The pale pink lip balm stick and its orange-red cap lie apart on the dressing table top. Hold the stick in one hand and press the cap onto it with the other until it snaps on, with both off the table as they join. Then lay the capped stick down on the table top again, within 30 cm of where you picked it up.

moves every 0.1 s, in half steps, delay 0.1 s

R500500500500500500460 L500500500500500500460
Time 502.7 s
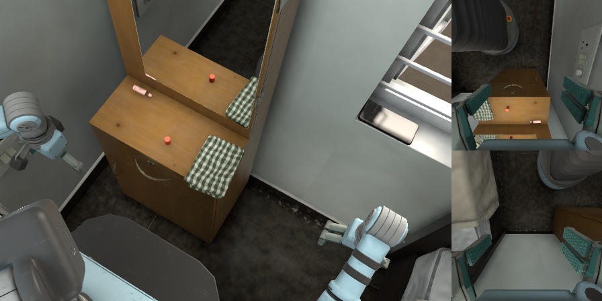C566 R587756306500600500413500550120e554718259 L414743354500600500413500550120e362699328

R491498515503498505460 L503498517503492496460
R479496537506494509460 L510496545509478494460
R467494557511490514460 L514496566512468492460
R460490572513488517460 L514496574514466491460
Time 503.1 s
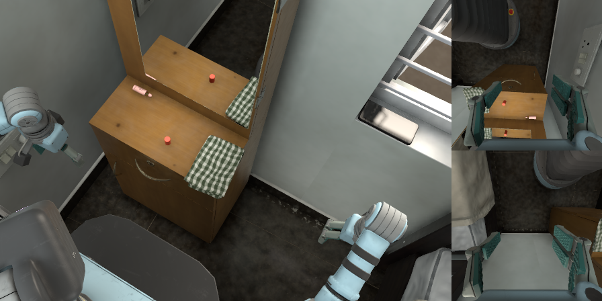C566 R584756310496600503412495547086e553717262 L415743360503600504409501541081e363700328

R452486578515488519460 L512494576514464489460
R448480580516486521470 L512490576514464489468
R446476577517486520500 L512488574512464488500
R445474575517484520500 L511488571513464486500
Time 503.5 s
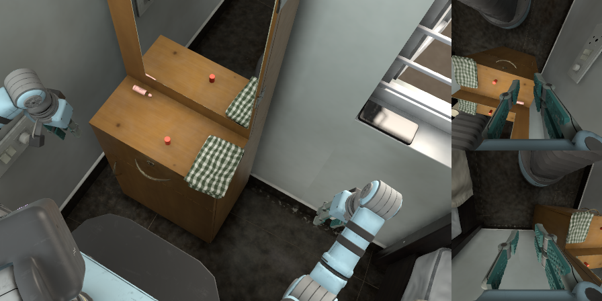C566 R575753326481598512410478538030e551714272 L418741375508599512402506517026e368704331

R443472572515484517500 L509488569513464486500
R442468570515484517500 L509488569512462488500
R440464566515486517500 L509488569511464488500
R441462564515484517500 L509486569509464485500
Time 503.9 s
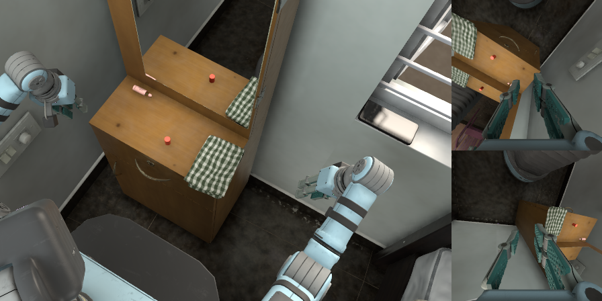C566 R563747341468593518410464524030e548708282 L420739390513597521401515492026e375707335

R439460562515484517500 L511484567509464485500
R438458557515484515500 L512484565509462485500
R434456554513484515500 L512484563507462487500
R435456551513484515500 L513484560505464487500
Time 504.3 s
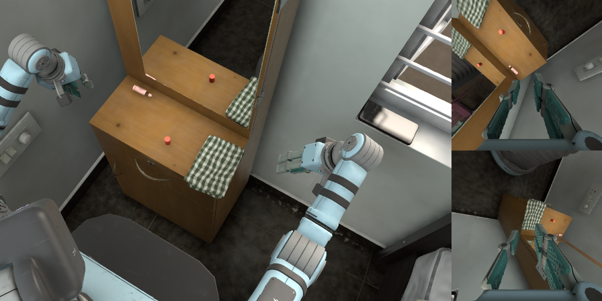C566 R550739354456587523412453510030e544702290 L422736403516594529409525469026e383708340

R432452548513482515500 L517484560503464484500
R432452544512482512500 L519484561503464484500
R431450540512482512500 L521482559503464484500
R430450537511482514500 L525478558501462484500
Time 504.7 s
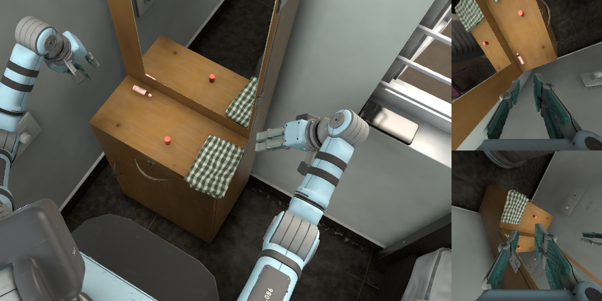C566 R536729364445580523417445495030e540695298 L425733416518592533423534447026e392707346

R428450533510484512500 L530478553499464484500
R427448531510482512500 L539476552499464484500
R432450525510482510500 L545472552497464485500
R435454520508484510500 L552468549497464485500
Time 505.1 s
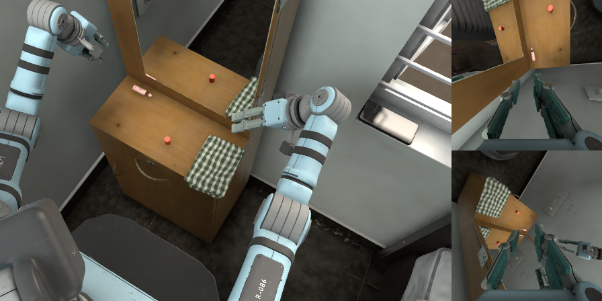C566 R521719371436574521423439480030e535686304 L432729427520591536443541429026e404703353

R453466513507490507500 L544472535498472489500
hold
L506494503
R500500498
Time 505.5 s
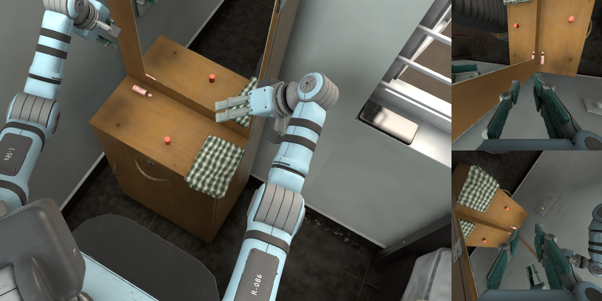C566 R513713373432571519427437473030e531681306 L439725433520591537457542420026e414696358

L500500500500500498500
R500502500 L500504500
R500510500e502504500 L500510500e500510500
R500520500e502516500 L500520500e500522500
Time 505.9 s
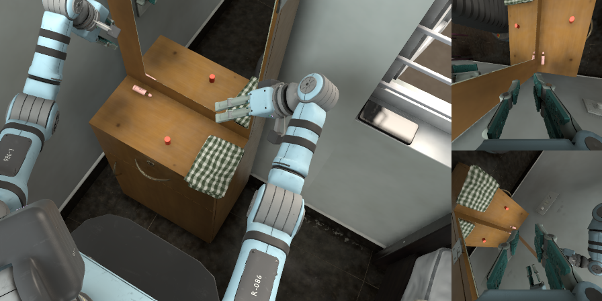C566 R513713373432571519427437473030e531682306 L439725433520591537457542420026e414696358

R500530498e502530500 L500530498e502534500
R500538498e502538500 L500538498e500540500
R500548498e500540500 L500546500e500544498
R500548500500500500500e500538500 L500546500e500542498
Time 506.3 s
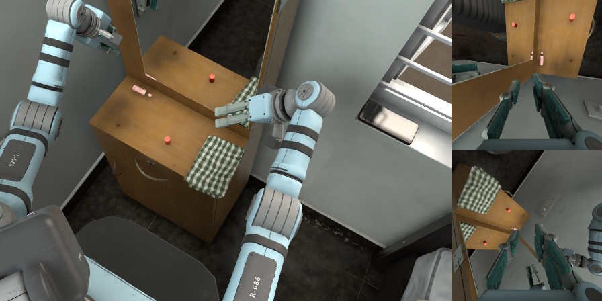C566 R513721373432571519427437473030e531687306 L439732433520591537457542420026e414702357

R500542500e502536500 L500542500e502540500
R500534500e502536500 L500534500e502538502
R500536498e500538500 L500534500e502540502
R500540498e500540500 L500538500e500542500
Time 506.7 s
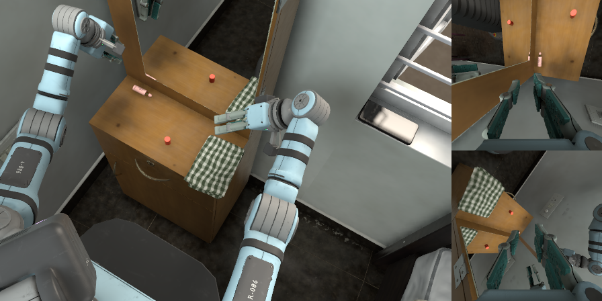C566 R513729373432571519427437473030e532695306 L439741433520591537457542420026e414711357

R500540500e500540500 L500540500e500542500
R500540500e500540500 L500540500e500542500
R500540500e500540500 L500540498e502542500
R500540498e500540500 L500538498e502542500
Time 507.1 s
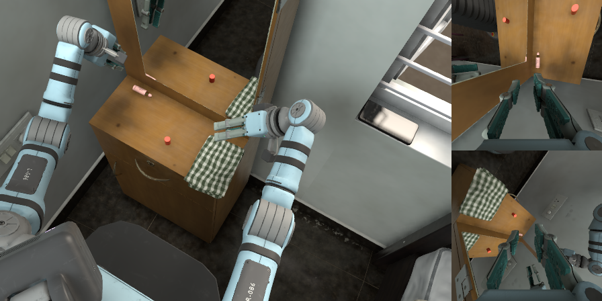C566 R513738373432571519427437473030e532704306 L439749433520591537457542420026e414719357

R500538498e500538500 L500538500e502540500
R500536500e500536500 L500536500e502538500
R500538500e500536500 L500538500e500540500
R500540500e500538500 L500540500e500542500
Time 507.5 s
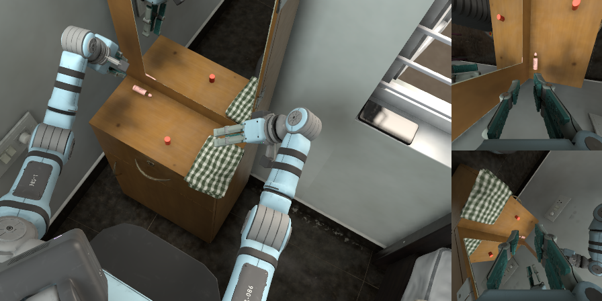C566 R513746373432571519427437473030e532712306 L439758433520591537457542420026e414727357

R500540500e500540500 L500540500e500542500
R500540498e500542500 L500540498e500542500
R500536498e500538500 L500536500e500538500
R500538498e500538500 L500536500e502538500
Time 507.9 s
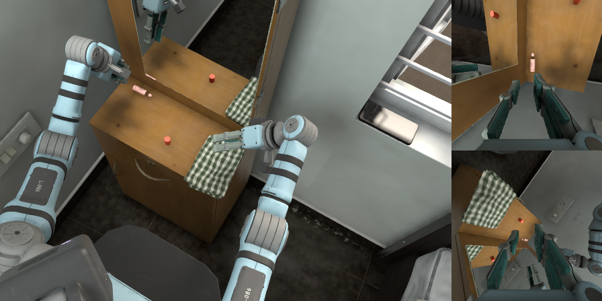C566 R513755373432571519427437473030e532720306 L439766433520591537457542420026e414736357

R500538500e500536500 L500536500e502540500
R500540500e500540500 L500540498e500542500
R500540500e500540500 L500542500e500542500
R500542500e500542500 L500542500e500542500
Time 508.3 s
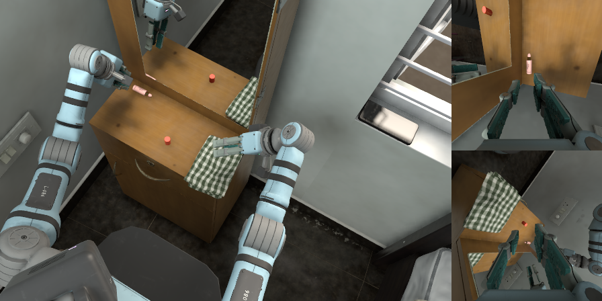C566 R513763373432571519427437473030e532728306 L439774433520591537457542420026e414744357

R500542500e500542500 L500542500e500544500
R500538500e500540500 L500538498e500542500
R500530498e500538500 L500532498e502538502
R500520498e500528502 L500520500e502528502
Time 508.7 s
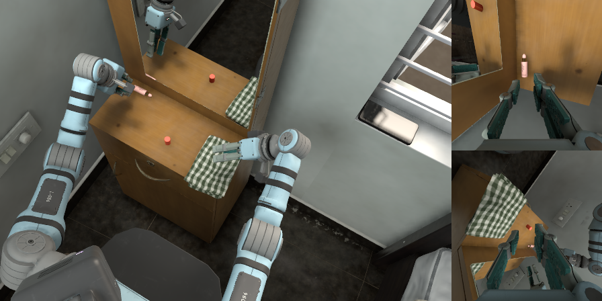C566 R513771373432571519427437473030e532737306 L439782433520591537457542420026e414752357

R500510498e500514500 L500510500e502516502
hold
hold
hold
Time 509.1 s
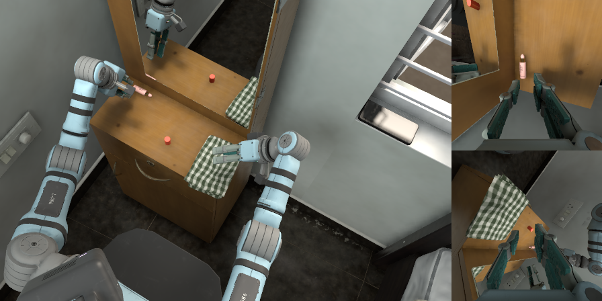C566 R514773373432571519427437473030e532741306 L439784433520591537457542420026e414756358

hold
R500502500 L514518511
L529536520500498500500
L538548524
L537548521
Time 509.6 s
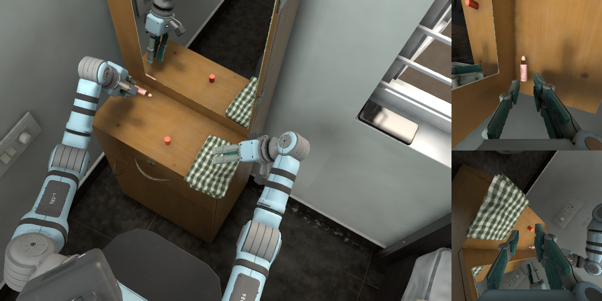C566 R513773373432571519427437473030e532741306 L442788435520591537458542420026e417755358

L530544516
L522540512
L514532513
L508526510
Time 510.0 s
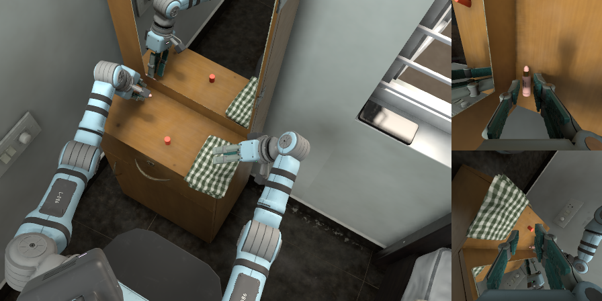C566 R514773373432571519427437473030e532741306 L448797438520591537458542419026e423753359

L505516507
L502506502
hold
hold
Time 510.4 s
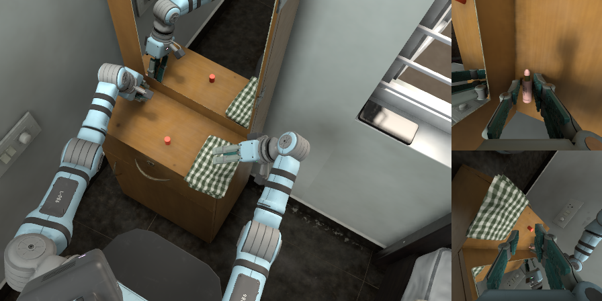C566 R513773373432571519427437473030e532741306 L449800440520591537458542420026e425751359

L500504500500500500474
hold
hold
hold
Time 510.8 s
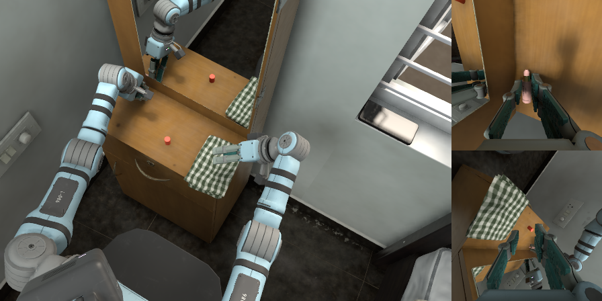C566 R514773373432571519427437473030e532741306 L449801440520591537458542420017e425751359

hold
hold
R498500500 L498478498
R496500499 L497452493
R496500499 L500436488502508500500
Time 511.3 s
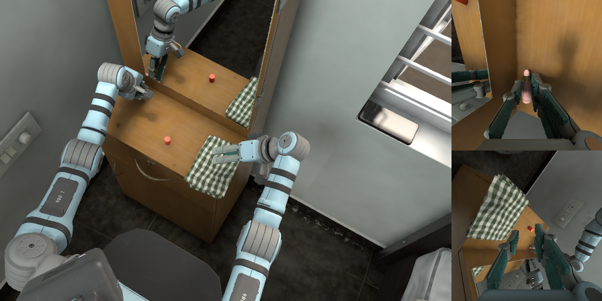C566 R513773373432571519427437473030e532741306 L449798439520591538458543420017e425751359

L508436481506516503500
R498500500500498500500 L519452477509526506500
R496500501 L527474479511532508500
L530490479510536510500
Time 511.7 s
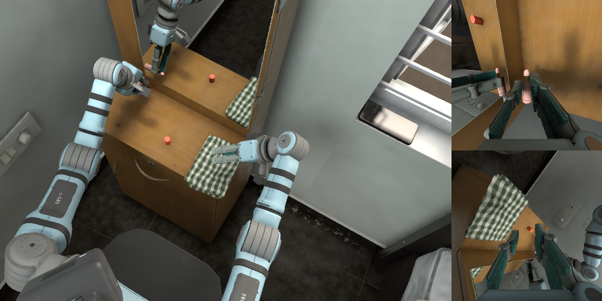C566 R513773373432571519427437473030e531741306 L451787436522589540447545428017e423754358

R498498502 L530496479510536510500
R498498500 L531500477513536509500
R496498499 L533500478513538509500
R496500499 L531502477513536509500
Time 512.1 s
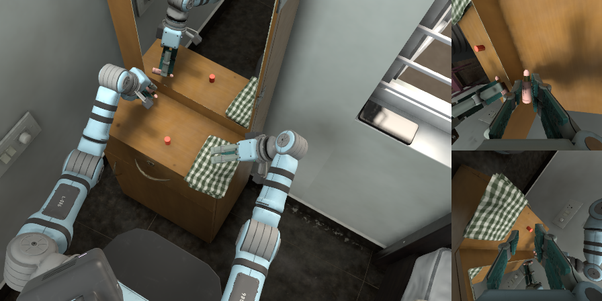C566 R512773373432571519427437473030e531741307 L457786431526587541428546449017e424759356

L529504477513536509500
R498500500 L531504476515536507500
R496500499 L532504474513536507500
R496500499 L530502473515534509500
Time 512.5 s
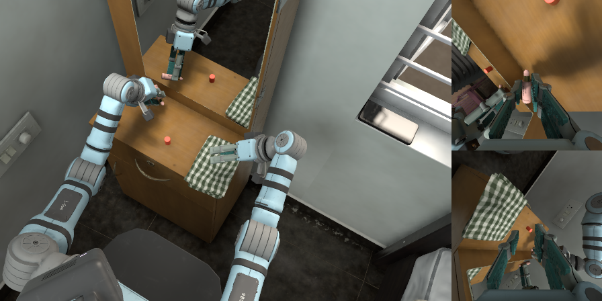C566 R511773373432571519427437473030e530741307 L465787426533584542414545478017e425765352

L528502473515534509500
R498498502 L528504471515536509500
R496498501498500500500 L528502469515536507500
L528502469515534507500
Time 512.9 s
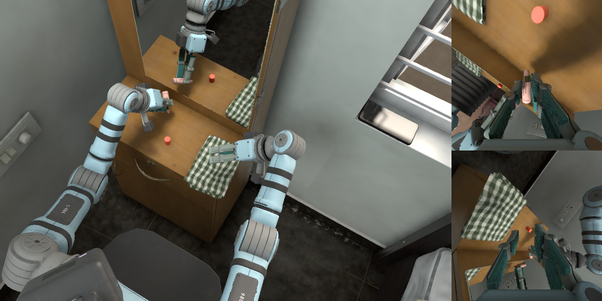C566 R511773374432571518427437473030e530741307 L470787420537582543409541501017e426769349

R498500500 L527502467515534507500
R498500500 L527500467515534507500
L525500466517534507500
R496500499 L525500466517536507500
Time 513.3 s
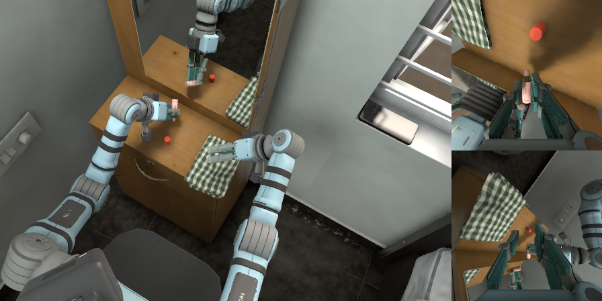C566 R510773374432571518427437473030e530741307 L476787413544579543411533531017e426775344

R496500499500498500500 L525500464517534507500
L523500464517534507500
R498498500 L521498463519534508500
R498498500 L522498461519534506500
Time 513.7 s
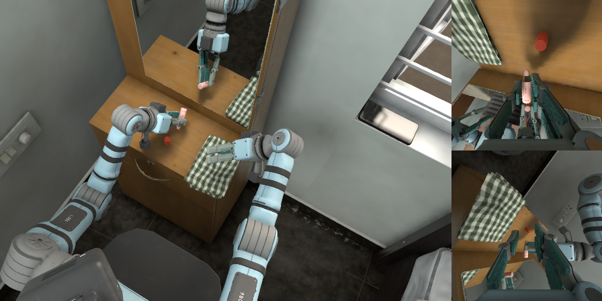C566 R510773374432571517428437473030e530740307 L480787405550576542420522556017e427779339

R496500499 L522498461519534506500
L522498461519534506500
R498500502 L520496461519534506500
R498498502 L517496463519532506500
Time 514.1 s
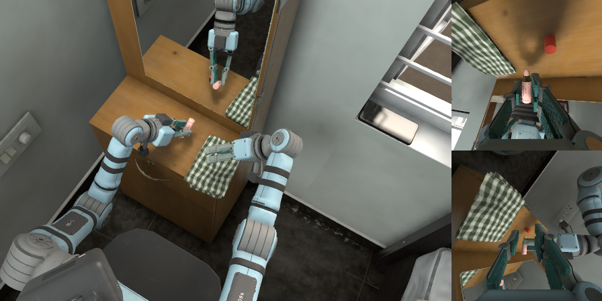C566 R509773373432571517428437473030e529741307 L484787398556573540433511573017e427782335

R496498499 L517496463521532506500
L515494462521532506500
R496500499 L516494460522532504500
L516494458524532505500
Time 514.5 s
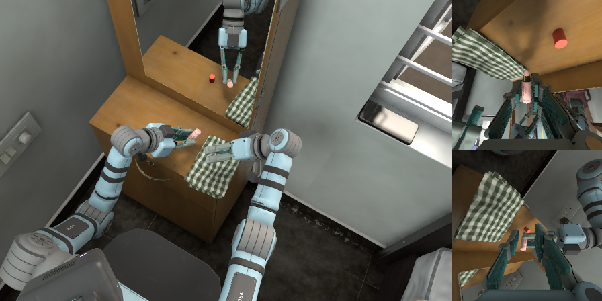C566 R509773374432571517428437473030e529741307 L487786390562569538451496587017e428785331

R496500499 L514492460524530505500
R496500499 L512492460524530505500
L512492460524530505500
R498500502 L510490457526530505500
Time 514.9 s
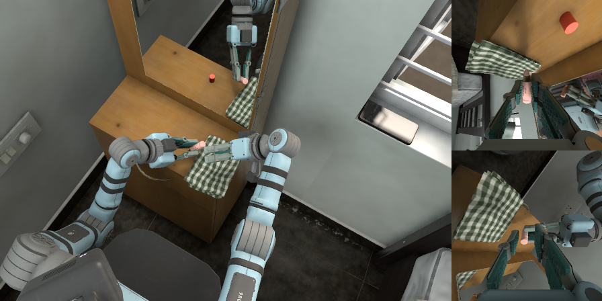C566 R508773374432571517428437473030e528741307 L490784382568565535471479593017e428788325

R498500502 L510490461524528505500
R498498500 L507494475516518503500
L502498490504508501500
hold
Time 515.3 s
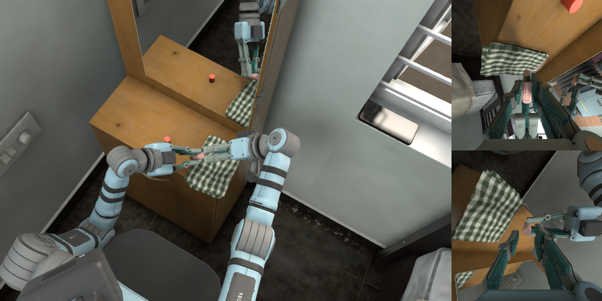C566 R507772374432571517428437473030e528741307 L492783375571562533487465593017e429790320

hold
R485512501498498500500
R473524503
R471526504
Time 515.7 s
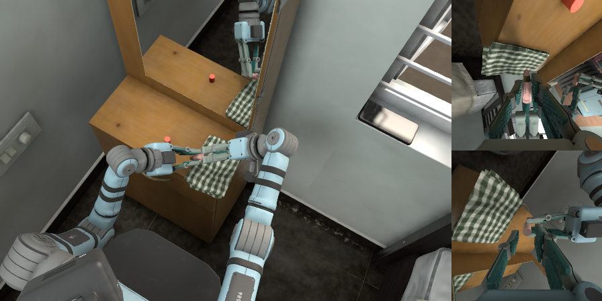C566 R505775374432571516428437473030e527741308 L492783375572562533487466593017e428790321

R478522506
R487512504
hold
R500500500
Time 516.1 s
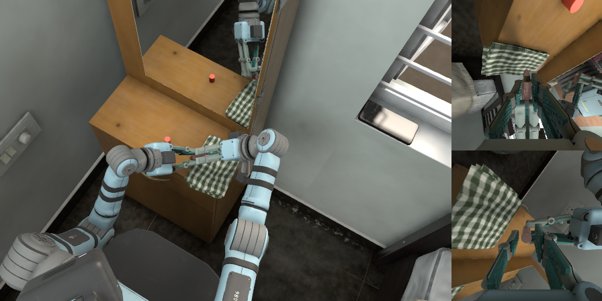C566 R502778375432571516428437473030e525742308 L491783375572562533487466593017e428790321

hold
R500500500500500500470
hold
hold
hold
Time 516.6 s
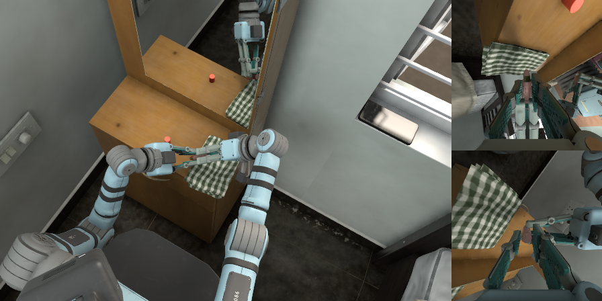C566 R502778375432571516428437473017e525743308 L491783375572562533487466593017e428790321

hold
hold
L500500500502500500513
hold
hold
